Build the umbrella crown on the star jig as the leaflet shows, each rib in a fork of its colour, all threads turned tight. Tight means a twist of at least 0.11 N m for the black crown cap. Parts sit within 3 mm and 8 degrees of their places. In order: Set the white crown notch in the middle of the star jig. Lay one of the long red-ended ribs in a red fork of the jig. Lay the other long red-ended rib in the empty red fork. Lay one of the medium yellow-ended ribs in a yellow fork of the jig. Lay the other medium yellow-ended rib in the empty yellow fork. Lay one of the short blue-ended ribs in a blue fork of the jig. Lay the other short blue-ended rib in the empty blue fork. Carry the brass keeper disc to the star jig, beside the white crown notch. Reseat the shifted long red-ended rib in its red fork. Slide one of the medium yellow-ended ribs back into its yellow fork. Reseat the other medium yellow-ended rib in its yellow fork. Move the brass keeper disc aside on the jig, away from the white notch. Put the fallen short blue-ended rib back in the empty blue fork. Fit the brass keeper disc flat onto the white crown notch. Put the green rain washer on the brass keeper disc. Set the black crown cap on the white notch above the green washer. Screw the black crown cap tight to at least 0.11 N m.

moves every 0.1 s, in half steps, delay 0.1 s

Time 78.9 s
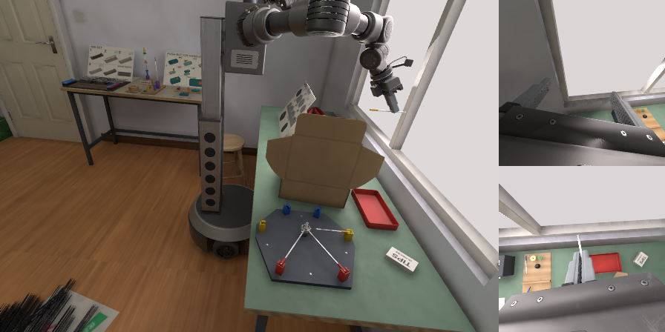C531 R636563465558580488504482402003e546496438 L617514672592534482474521406110e520475737

R458438400489504500500
R448452402492502500500
R439466402492502500500
R431482402493502499500
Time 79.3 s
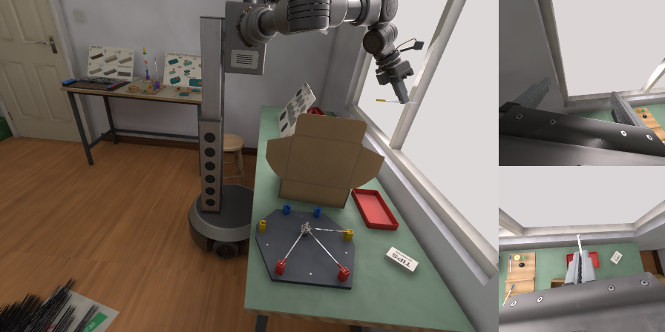C531 R626551445558579482503476403003e530498431 L617514672592534482474521406110e520475737

R424496404493502499500
R418510406
R414522414
R410536421500502500500
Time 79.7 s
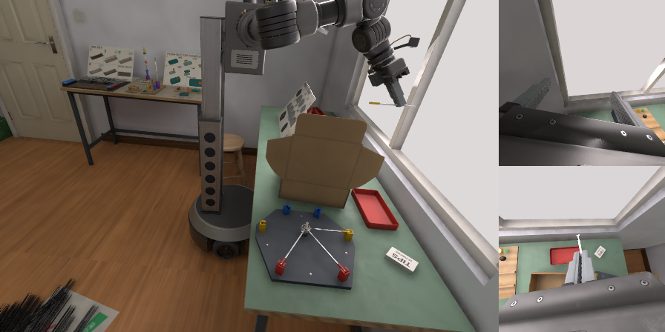C531 R610551425558578478502472404003e510511427 L617514672592534482474521406110e520475737

R410546429501502499500
R409558436504502499500
R409566442506502500500
R407576449506504500500
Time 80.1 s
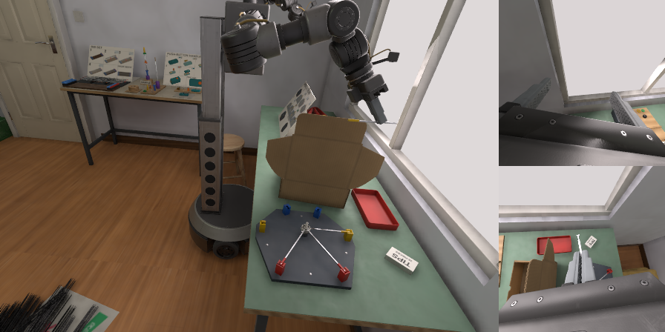C531 R591562411559578480501475403003e491525428 L617514672592534482474521406110e520475737

R410582457507504498500
R413590466510504498500e423558531
R416596471511506500500e431556534
R422602480511506500500e441552535
